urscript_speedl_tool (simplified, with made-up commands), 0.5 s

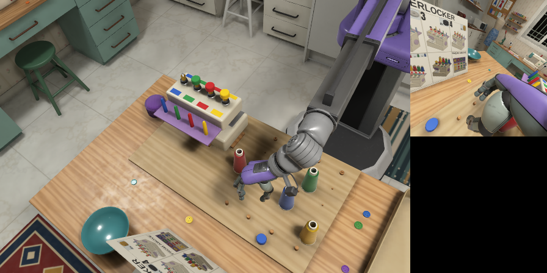R 36 869 398, -5 98 -17, -97 -1 25, 42, tips 15 19 122, 24 76 123, 6 76 123, -9 32 78, -18 32 70. Base. Camera 1037, -9 81 58, 99 11 0

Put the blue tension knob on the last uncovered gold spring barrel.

speedl(in_tool([0.075, -0.060, 0.163, 0.05, 0.03, -0.28]), a=5)
rq_move(139)
set_thumb([0.000, 0.000, 0.000])
set_index([0.000, 0.000, 0.000])
set_middle([0.000, 0.000, 0.000])
set_ring([0.000, 0.000, 0.000])
set_little([0.000, 0.000, 0.000])
set_base([0.000, 0.000, 0.000])
